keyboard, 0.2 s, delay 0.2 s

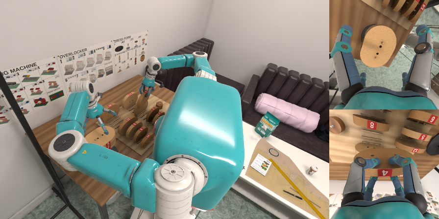R -36 683 938, -18 98 -4, -91 -18 -38, 27, tips 0 -20 122, 22 0 122, 0 20 123, -20 0 123. L -232 652 610, 21 97 8, 78 -21 59, 126, tips 0 82 118, 81 0 118, 0 -81 118, -81 0 118. Base. Camera 917, 9 65 76, 99 -13 0

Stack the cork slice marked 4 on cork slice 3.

R> a10 r16 s18 q6 j5 x14 L> d4 r6 w5 q7 l4
